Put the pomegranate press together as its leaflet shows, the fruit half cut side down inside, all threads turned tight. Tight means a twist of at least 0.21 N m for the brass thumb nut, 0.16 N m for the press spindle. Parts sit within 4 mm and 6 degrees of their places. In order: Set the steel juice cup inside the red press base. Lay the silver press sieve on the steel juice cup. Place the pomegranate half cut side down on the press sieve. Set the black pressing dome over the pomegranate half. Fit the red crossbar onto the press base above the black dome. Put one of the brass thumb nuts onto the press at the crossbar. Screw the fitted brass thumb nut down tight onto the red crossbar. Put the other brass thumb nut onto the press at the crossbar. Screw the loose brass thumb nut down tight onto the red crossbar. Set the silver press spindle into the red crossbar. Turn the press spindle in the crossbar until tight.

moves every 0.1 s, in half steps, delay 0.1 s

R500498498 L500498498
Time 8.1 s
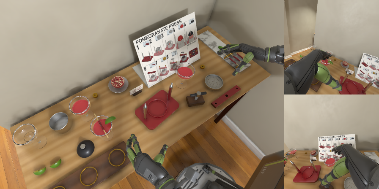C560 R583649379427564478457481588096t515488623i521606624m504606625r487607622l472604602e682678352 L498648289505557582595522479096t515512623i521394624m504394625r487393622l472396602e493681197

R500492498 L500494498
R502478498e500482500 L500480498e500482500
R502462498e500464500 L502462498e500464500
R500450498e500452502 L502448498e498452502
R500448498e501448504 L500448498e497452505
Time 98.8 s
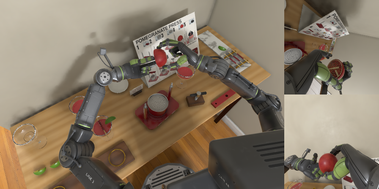C560 R512637375408540497473444578066t514507624i523588626m506589625r490542556l478542551e624671335 L501640373594467513481421441096t515510623i524396625m506396625r490460566l479461560e432657280

L473510496
R501504494501498496500 L476506489503500508500
R501518490506492487500 L473506480505502520500
R498534484511488478500 L467504466507502533500
R497544482512484470500 L460508457508502543500
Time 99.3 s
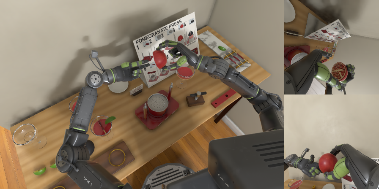C560 R512639374410544495468444577066t514507624i523588626m506589625r490542556l478542551e625669336 L493643371596473512486421440096t515510623i524396625m506396625r490460566l479461560e430657276

R497552480513482466500 L451508450511502551500
R497556480515480464500 L448510449512504555500
R497558478515480462500t502513500i500495500r500501499 L450510446510504555500e470452460
R497558476517480461500 L450512446510504555500e474456457
R496558474517478461500 L450510446512504555500e478464457
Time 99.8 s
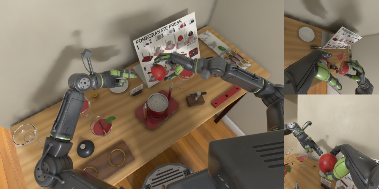C560 R512655369430571489439450562066t514508624i523588625m506589625r490542556l478542551e629657339 L480649359598519509520429433096t515510623i524396625m506396625r490460566l479461560e420646265

R495558477515478462500 L452512448512502557500e482468458
R495560477515480462500 L454514448510502557500e484472456
R495558477515480464500 L454512446510504555500
R497562476515480464500 L454516446510504553500
R496560474515478464500 L454520446511504551500
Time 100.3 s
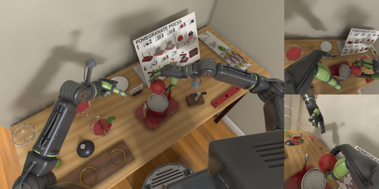C560 R512673363463592489414470541065t515508625i524588625m506589625r490543555l478542550e623653344 L465655345576564511549455426096t515510623i524396625m506396625r490460566l479461560e415637252

R497560476515480464500 L452530444509506549500
R497558478513482466500 L449540441508508545500
R497550480512484472500 L447548441508510539500
R498540486509488480500 L447556439507510535500
R499528492505494489500 L445560439507510535500
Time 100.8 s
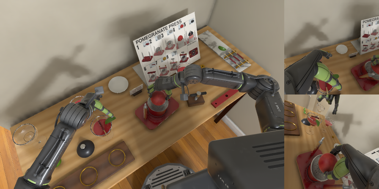C560 R512690358495600497402496522065t516508625i524588625m506589625r490543555l478542550e612652347 L449665330542589515557486419096t515510623i524396625m506396625r490460566l479461560e413636233

R501516496t500512499 L445560437507512535500
R504506497 L445558439507512535500
R504500499500500500500 L445560439507510533500
L445562439507510533500
L445562441505510534500
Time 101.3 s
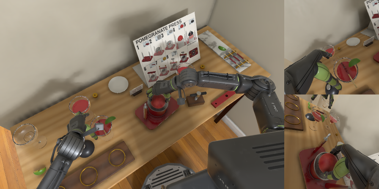C560 R512695357500600499402500519065t515508625i524588625m506589625r490543555l478542550e610653347 L433682313514597519549510413096t515510623i524396625m506396625r490460566l479461560e417631209

L452560446504508530500
L464558457505508523500e513492476
L476552471505506518500e506508485
L488542484501504510500e500512498
L495530493e495506509
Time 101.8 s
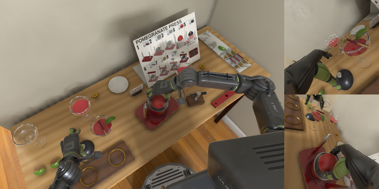C560 R512695357500600499402501519065t515508625i524588625m506590625r490543555l478542550e610654347 L420699301492597523538525411096t515510623i524396625m506396625r490460566l479461560e422627199

L499516496500500502500e495502511
L502506500e497502507
R504498497 Le499502504
Rt499512499i500495500
hold
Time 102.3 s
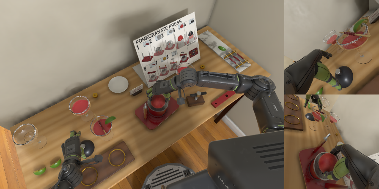C560 R512695357500600499402501519065t515508625i524588625m506590625r490543555l478542550e610653347 L419704300490597524537525411096t515510623i524396625m506396625r490460566l479461560e421628200

hold
hold
hold
R504496499 L504498499
hold
R504498499 L504496499
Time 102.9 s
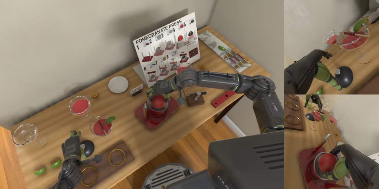C560 R512695357500600499402501519065t514508624i524587625m506590625r490543555l478542550e610653347 L419704300490597524537525411096t515510623i524396625m506396625r490460566l479461560e421628200

hold
hold
R506504499498500502500
R510510499497500505500
R510514499t501512500
R508514499498500502500
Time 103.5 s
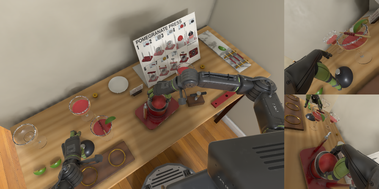C560 R513697357499600498402499519065t514508624i524587625m506590625r490543555l478542550e612654347 L419704300491597524537525411096t515510623i524396625m506396625r490460566l479461560e421628200

R506510499
R504506499
hold
hold
R502496498
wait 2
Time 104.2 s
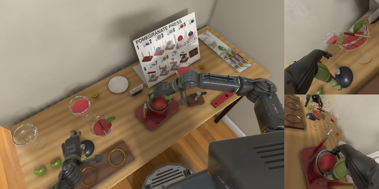C560 R514699357498600497402499519065t514508625i524587625m506590625r490543555l478542550e613656346 L419704300490597524537525411096t515510623i524396625m506396625r490460566l479461560e421628200

hold
R502498500t502512499
R502500500
hold
R504500497
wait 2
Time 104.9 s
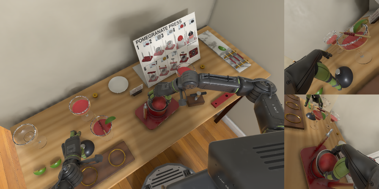C560 R514700357498600497402499519065t516508624i524588625m506589625r490543555l478542550e613656346 L419704300490597524537525411096t515510623i524396625m506396625r490460566l479461560e421628200

R502498500
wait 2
R502496498
R500494498
R500494500
R500496500
R500498500t499511499m500494500
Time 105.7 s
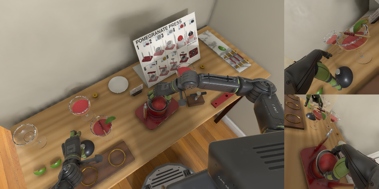C560 R513700357498600497402499519065t516508624i524588625m506589625r490543555l478542550e612656346 L419704300490597524537525411096t515510623i524396625m506396625r490460566l479461560e421628200

hold
hold
R504498497t500514499i499493500m500491499
hold
hold
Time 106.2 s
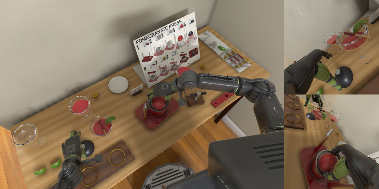C560 R513700357498600497402499519065t515508624i524587625m506589625r490543555l478542550e612656346 L419704300490597524537525411096t515510623i524396625m506396625r490460566l479461560e421628200

Rt501511500i500495500m500493500 L501494494t500493501i500505501m500505500
Rt500504500i500498500m500498500 L499490492t500486501i500512500m500511500
Rt500499500i500501500m500501500 L499490492500498502500i500511500m500511500
R502494500t500497500i500504500m500504500 L501492494i500509499m500512500
R502488500 Li500511500m500512500
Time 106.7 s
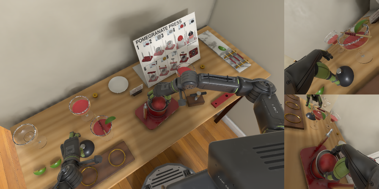C560 R513700357498600497402499519067t515507624i524588625m506590625r490543555l478542550e612656346 L419703299490597524538526411074t515496627i524408625m506407625r490460566l479461560e422627199

R502480498i500502500m500502500 Lt500498498i500505500m500510500
R502464498t500497500m500498500r500499502l500499501 Lt500492499i500505500m500505500
R506448497502502502500r500498506l500498505 Lt500498500
R515436494504506501500t500499500r500499505l500498504 Lt500494500i499506500m500504499r500500499l500500499
R529432488504508501500r500499507l501499506 Lt500498500i500501500m500501500r499500500l500500499
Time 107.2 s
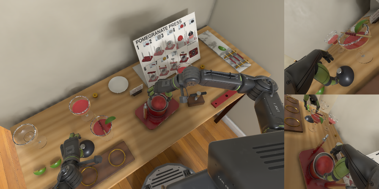C560 R513691357497600498402498520072t515503624i524591625m506591626r490541559l478540553e612653347 L419702299490597523538526411059t515491624i524417625m506417626r490460566l479461560e422627198

R548438479507510503500 Lt500493500i500502500m500503500r500500499
R565452471509512505500r500499504l501500504 Lt500499500i500499500m500499500r500500501l500500501
R582466464511514505500r500500502
R594478462511514505500
R599486470511514505500
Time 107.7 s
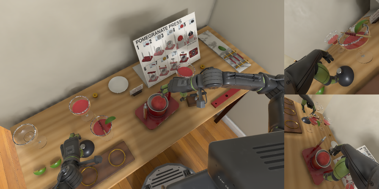C560 R529677350494600507405492531072t515503624i524591625m506591626r490540566l479539559e627647344 L419702299490597524538526411053t515487624i524419625m506419625r490460566l478461560e422627198

R600496478511516505500e604480435
R600506492511518505500e602476423
R600514504513518504500e600472409
R601520512513518504500
R602524520509518505500
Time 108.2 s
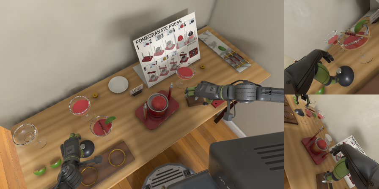C560 R556678348491598520412483544072t515503624i524591625m506591626r490540566l479539559e654642324 L419702299490597524538526411054t515488624i524419625m506419625r490460566l478461560e422627199

R602526522504518501500
R600522520502520498500
R598522520497522494500
R596526525493522493500
R591528531491520493500
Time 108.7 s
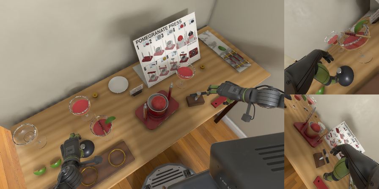C560 R583685353496597523422483560072t515503624i524591625m506591626r490540566l479539559e670629298 L419702299489597524538526411054t515488624i524419625m506419625r490460566l478461560e422627199

R585534541491520493500
R574540550491520493500
R563546560491520493500
R554552565491520493500
R548554566491518493500
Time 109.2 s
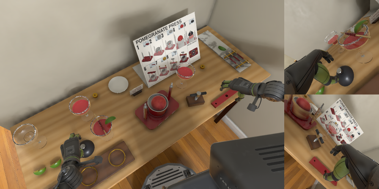C560 R604696366506599514433493574072t515503624i524591625m506591626r490540566l479539559e672625294 L419702299489597524538526411054t515488624i524419625m506419625r490460566l478461560e422627199

R538554555493514493500
R528552540495510495500
R518544524498508498500
R510534511
R502520502
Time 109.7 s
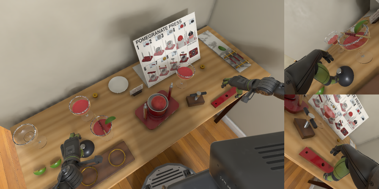C560 R613710377510599508442500581072t515503624i524591625m506591626r490540566l479539559e669633302 L419702299489597523538526411054t515488624i524419625m506419625r490460566l478461560e422627199

R500510500
R500504498
hold
hold
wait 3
L498500500
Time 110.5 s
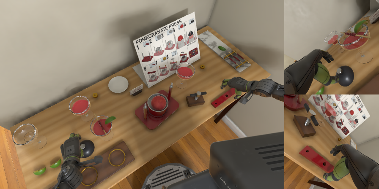C560 R613712377511599508442499581072t515503624i524591625m506591626r490540566l479539559e668634303 L419702299489597523538526411054t515488624i524419625m506419625r490460566l478461560e422627199

R498500500
hold
hold
hold
L500510500
L500522502
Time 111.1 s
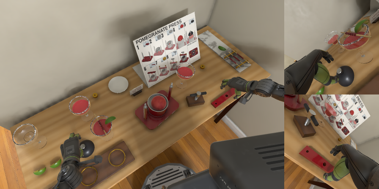C560 R612712377511599508442499581072t515503624i524591625m506591626r490540566l479539559e668634304 L419702299489597523538526411054t515488624i524419625m506419625r490460566l478461560e422627199

L501534504
L500540502502502498500
L500540500
L500534500500500500500
L500522500
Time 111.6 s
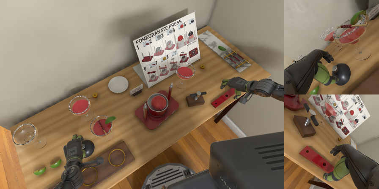C560 R612712377511599508442499581072t515503624i524591625m506591626r490540566l479539559e668634304 L419711300491597524537526411054t515488624i524419625m506419625r490460566l478461560e420630203

L500510498
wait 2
L500498500
hold
R500496498
R495484491500498500500
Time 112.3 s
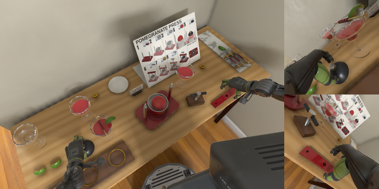C560 R612712377511599508442499581072t515503624i524591625m506591626r490540566l479539559e668634304 L419715300490597524537526411054t515488624i524419625m506419625r490460566l478461560e419631205

R489472479500496502500
R476466461501494504500
R466466444503490506500
R452470432503488508500
R441474426501486510500
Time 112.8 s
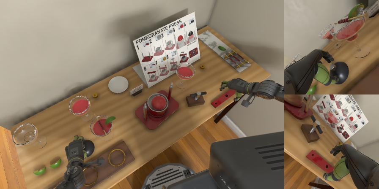C560 R607706370508599510438497578072t515503624i524591625m506591626r490540566l479539559e670630299 L419715300490597524537526411054t515488624i524419625m506419625r490460566l478461560e419631205

R428476431501484510500
R421476443503484510500
R411476458504484512500
R405474469502486512500
R401474474501486510500
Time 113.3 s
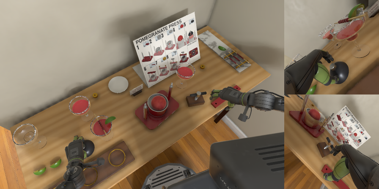C560 R587699353497599514428488569072t515503624i524591625m506591626r490540566l479539559e670630299 L419715300490597524537526411054t515488624i524419625m506419625r490460566l478461560e419631205

R401474474503486510500
R402472476503484510500e461544568
R402472476504484512500
R402474482504486512500
R402476490501486510500
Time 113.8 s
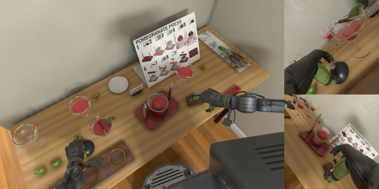C560 R559692347486598515421479558072t515503624i524591625m506591626r490540566l479539559e661642316 L419715300490597524537526411054t515488624i524419625m506419625r490460566l478461560e419632205

R404474506503486510500
R406476517503486510500
R409480527503486510500
R414486532503488510500
R430498530503490510500e442512532
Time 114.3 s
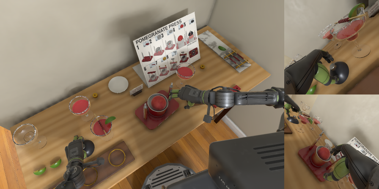C560 R532687350476596515416471546072t515503624i524591625m506591626r490540566l479539559e640653334 L418715300490597524537526411054t515488624i524419625m506419625r490460566l478461560e419631205

R449510523503492508500
R472518514
R487522506500498502500
R496516501
R502510500
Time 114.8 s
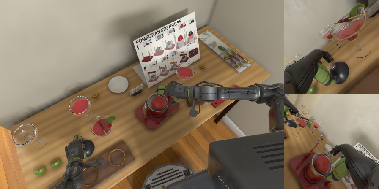C560 R519690355470594514415467540072t515503624i524591625m506591626r490540566l479539559e630656339 L418715300490597524537526411054t515488624i524419625m506419625r490460566l478461560e419631205

R504504499
hold
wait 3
R504498497
hold
hold
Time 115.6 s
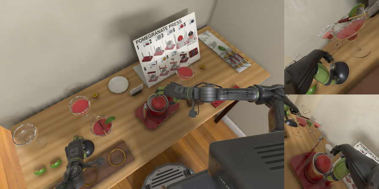C560 R519692355470594514415467540072t515503624i524591625m506591626r490540566l479539559e630657339 L418715300490597524537526411054t515488624i524419625m506419625r490460566l478461560e419631205

R504498499
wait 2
R498504500500500502500
R494510501
R490514503
R491514505
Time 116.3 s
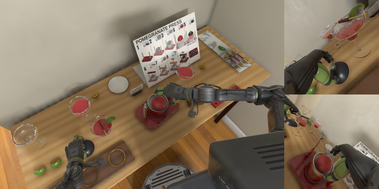C560 R518693356469594514415466540072t515503624i524591625m506591626r490540566l479539559e629658339 L418715300490597524537526411054t515488624i524419625m506419625r490460566l478461560e419631205

R490510503
R492506501500500502500
R494504503
R496500503
R498498500
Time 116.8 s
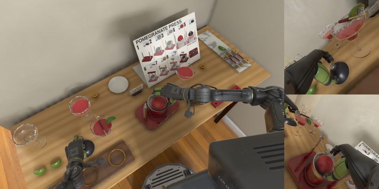C560 R515696357469594514415466540072t515503624i524591625m506591626r490540566l479539559e627661339 L418715300490597524537526411054t515488624i524419625m506419625r490460566l478461560e419631205

R498498500
R498498500
R498498500
R498498500
hold
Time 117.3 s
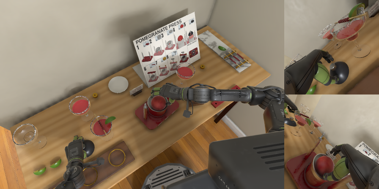C560 R514696358469594514415465540072t515503624i524591625m506591626r490540566l479539559e625661340 L418715300490597524537526411054t515488624i524419625m506419625r490460566l478461560e419631205

R500498500
hold
hold
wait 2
R500498500
hold
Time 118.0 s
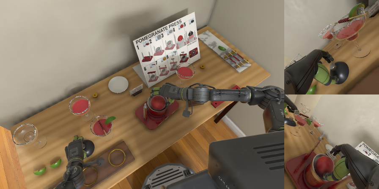C560 R513696358469594514415465540072t515503624i524591625m506591626r490540566l479539559e625661340 L418715300490597524537526411054t515488624i524419625m506419625r490460566l478461560e419631205

hold
hold
R506490497t500511500i500489500m500489500 Lt500495500i500505500m500505500
R509484495t501505500i500498500m500498499
R512482496t500504500i500497500m500497500 Lt500495500i500505500m500505500
R512484496t500504500i500496500m500495500 Lt500496500i500505500m500505500
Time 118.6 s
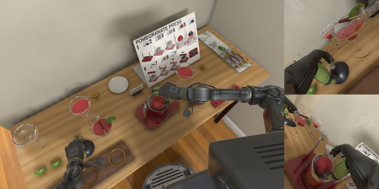C560 R514694357468594515415465540059t515510624i524584626m506584626r490540566l479539559e625660340 L418715300490597524537526411047t515484624i524422625m506422625r490460566l478461560e419631205

R508478497i500496500m500495500 L502496500t500496500i500505500m500505500
R504466497t500504500i500496500m500495500 L502492500t500496500i500505500m500505500
R502446498502504498500t500503500 L502480498t500496500i500505500m500505500
R502426498503508495500t501508499i499495499m500496499r500500498l500500498 L502468498500502500500t500496500i500505500m500505500
R501412496503510493500t500502500i500498500m500498500r500499500l500499500e479448525 L502448498500504500500t500496500i500505500m500505500
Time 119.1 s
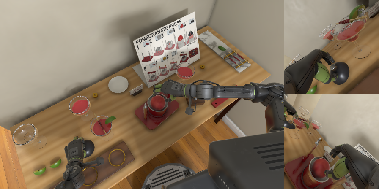C560 R515686357469594515415466541051t515514624i524581626m506580625r490540566l479539559e626656341 L418713300490597524537526411034t515479624i524429625m506430625r490460566l478461560e419631204

R506406497505512491500t500498500m500501500r500500501l500500501e475442526 L502430498500506500500t500495500i500505500m500505500
R520414501505514491500m500502500e484448516 L504410499500508500500t500495500i500505500m500505500
R537428505505514491500t500498500m500501500e509454507 L504398499500512500500t500495500i500505500m500505500
R562452513505514493500 L506394501500514500500t500495500i500505500m500505500
R583474516503512495500 L513398506502514500500t500495500i500505500m500505500
